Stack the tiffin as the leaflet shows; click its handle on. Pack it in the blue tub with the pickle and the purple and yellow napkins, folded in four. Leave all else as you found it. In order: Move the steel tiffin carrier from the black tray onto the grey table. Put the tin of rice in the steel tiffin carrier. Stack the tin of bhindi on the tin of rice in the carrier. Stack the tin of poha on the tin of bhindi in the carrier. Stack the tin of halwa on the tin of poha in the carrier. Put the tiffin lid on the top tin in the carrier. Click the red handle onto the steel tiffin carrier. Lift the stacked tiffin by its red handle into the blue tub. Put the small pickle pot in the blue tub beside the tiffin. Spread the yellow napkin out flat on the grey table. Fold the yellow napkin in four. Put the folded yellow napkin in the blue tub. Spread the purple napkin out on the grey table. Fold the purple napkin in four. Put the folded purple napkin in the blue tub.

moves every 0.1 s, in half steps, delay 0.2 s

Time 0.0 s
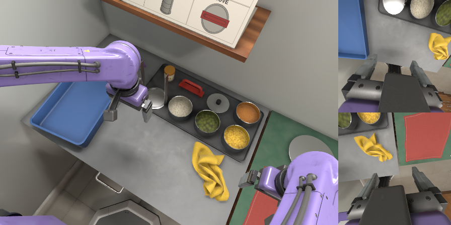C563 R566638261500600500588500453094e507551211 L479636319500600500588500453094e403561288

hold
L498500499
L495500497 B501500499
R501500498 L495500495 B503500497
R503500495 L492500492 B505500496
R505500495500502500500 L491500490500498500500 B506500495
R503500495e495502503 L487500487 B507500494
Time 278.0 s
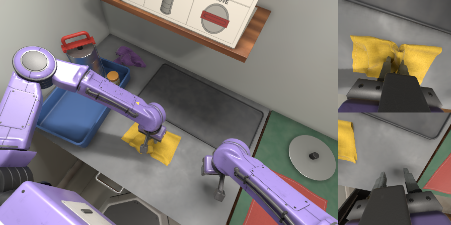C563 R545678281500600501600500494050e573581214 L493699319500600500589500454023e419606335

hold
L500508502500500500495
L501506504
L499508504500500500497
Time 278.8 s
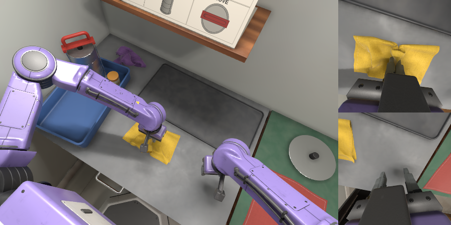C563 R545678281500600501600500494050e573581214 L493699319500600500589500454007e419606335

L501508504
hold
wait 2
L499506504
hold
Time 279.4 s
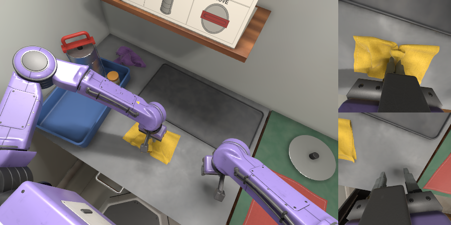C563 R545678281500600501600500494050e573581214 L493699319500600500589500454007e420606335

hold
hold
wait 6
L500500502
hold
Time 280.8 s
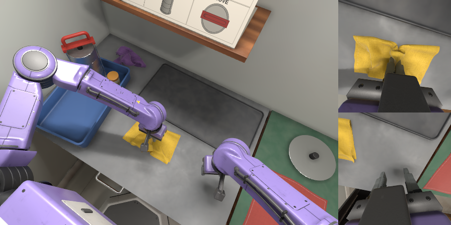C563 R545678281500600500600500494050e573581214 L493699320500600500589500454007e420606335

L498464500
L500462500
L500462500e489488498
L500462498e489490498
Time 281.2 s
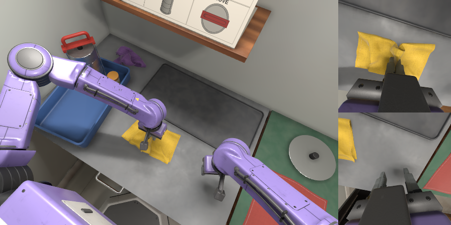C563 R545678281500600501600500494050e573581214 L493694320500600500589500454007e418603334

L500466500e491490498
L500470500
L500478500
L500484500
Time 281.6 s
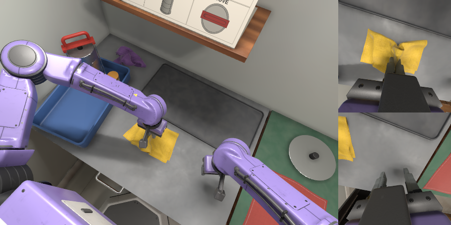C563 R545678281500600501600500494050e573580214 L493688320500600500589500454007e417601334

hold
L500496500
hold
hold
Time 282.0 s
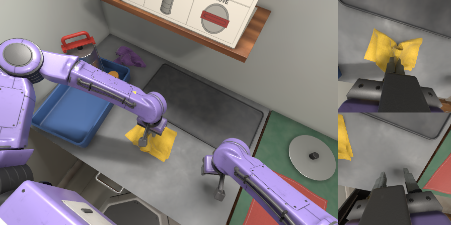C563 R545678281500600500600500494050e573581214 L493684320500600500589500454007e416599334

hold
hold
hold
hold
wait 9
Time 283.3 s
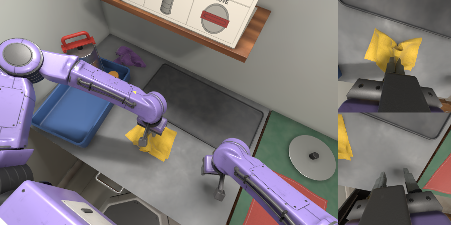C563 R545678281500600501600500494050e573581214 L493684320500600500589500454007e416599334

hold
hold
hold
hold
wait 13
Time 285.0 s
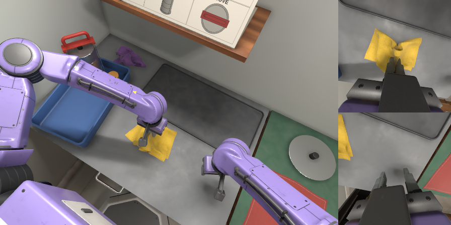C563 R545678281500600501600500494050e573581214 L493684320500600500589500454007e416599334

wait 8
L500496500
L500492500
L500484500
L500476500
L500468500
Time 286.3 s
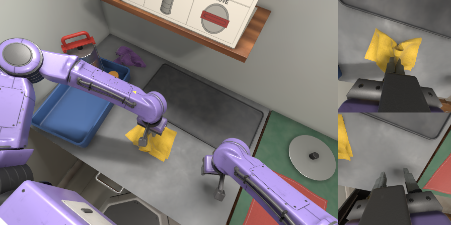C563 R545678281500600501600500494050e573581214 L493684320500600500589500454007e416598333

L500464500
L500464500
L500468500
L500476500
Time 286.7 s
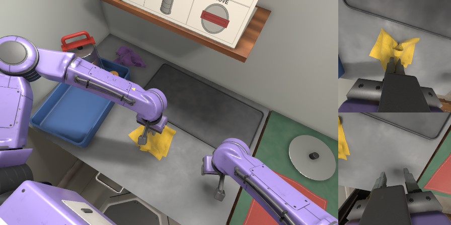C563 R545678281500600500600500494050e573581214 L493680320500600500589500454007e415596333

L500484500
L500490500
hold
hold
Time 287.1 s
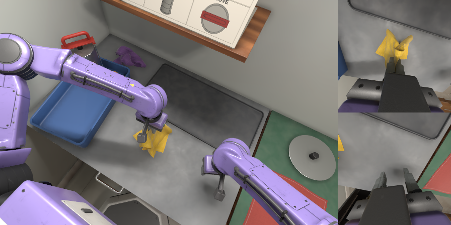C563 R545678281500600501600500494050e573581214 L493675320500600500589500454007e414593332

hold
hold
hold
hold
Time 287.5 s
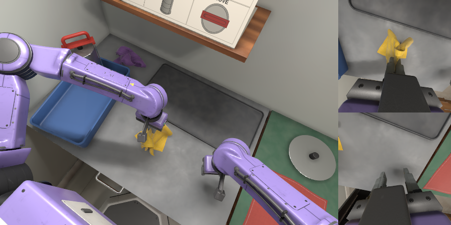C563 R545678281500600501600500494050e573581214 L493674320500600500589500454007e414593332

hold
hold
hold
hold
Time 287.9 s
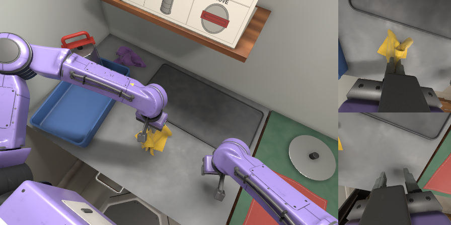C563 R545678281500600501600500494050e573581214 L493674320500600500589500454007e414593332

R500496500 L500496500
R500486500e499486502 L500486500e499494502
R500470500e499470502 L500470500e499478502
R500454500e499454502 L500454500e499460502
R500440498e498444499 L500440498e498444499
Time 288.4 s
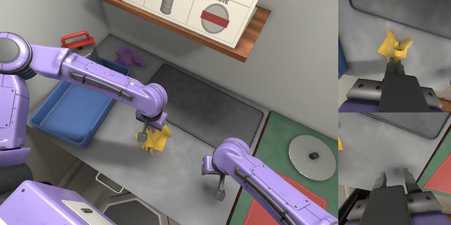C563 R545677281499600500600501494050e573580214 L493673320500600500589500454007e414593332

R500434498e499442496 L500434498e498440499
R500434498e499440496 L500434498e498438499
R500440500e500442500 L500438500e500442500
R500444500e499444502 L500442500e500442500
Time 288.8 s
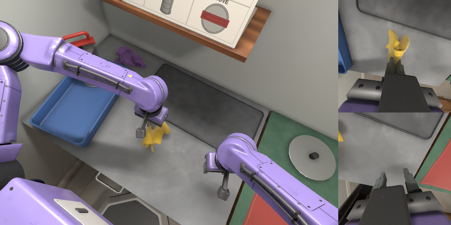C563 R545667281500600501600500494050e573572214 L493663320500600500589500454007e414585332

R500446500e499446502 L500446500e500444500
R500446500e500446502 L500446500e500446500
R500444500e500444502 L500444500e500444500
R500442500e500444502 L500442500e500444500
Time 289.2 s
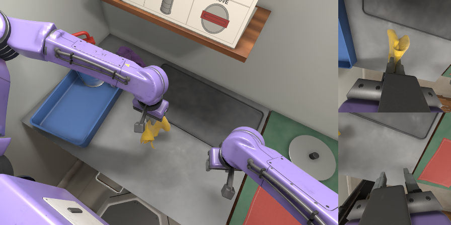C563 R545658281500600500600500494050e573562214 L493654320500600500589500454007e414576332

R500442500e500444502 L500442500e500442500
R500442500e500444502 L500444500e500442500
R500446500e501444504 L500446500e500444500
R500454500e501446506 L500454500e502448501
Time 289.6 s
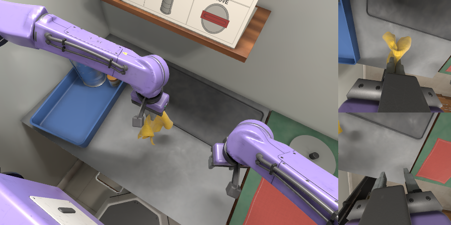C563 R545649281500600500600500494050e573553214 L493645320500600500589500454007e414566332

R500468498e499460506 L500468500e502462501
Re501478504
R500494500 L500494500
hold
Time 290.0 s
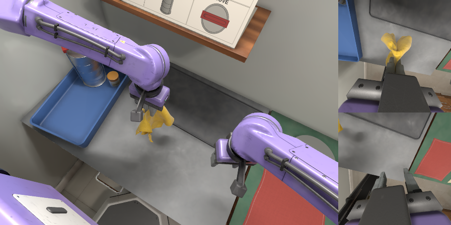C563 R545641281500600500600500494050e573544214 L493637320500600500589500454007e414557332

hold
hold
hold
hold
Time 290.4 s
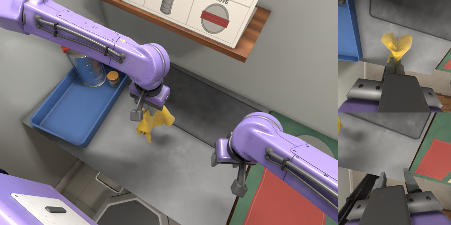C563 R545641281500600500600500494050e573543215 L493637320500600500589500454007e414557332

hold
hold
hold
hold
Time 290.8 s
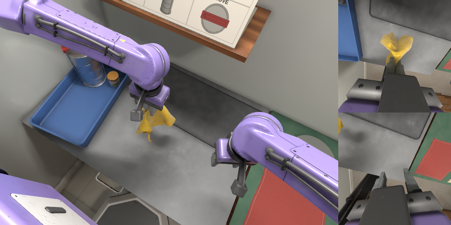C563 R545641281500600501600500494050e573543214 L493637320500600500589500454007e414556332

hold
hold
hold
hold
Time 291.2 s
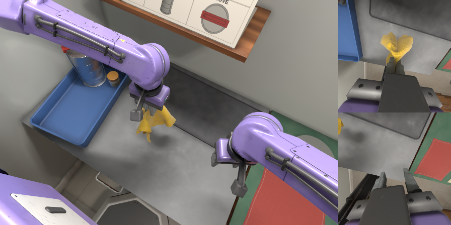C563 R545641281500600501600500494050e573543214 L493637320500600500589500454007e414556332

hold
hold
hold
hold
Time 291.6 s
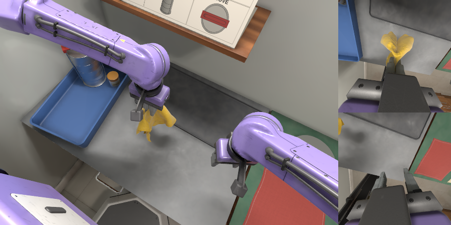C563 R545641281500600501600500494050e573543214 L493637320500600500589500454007e414556332

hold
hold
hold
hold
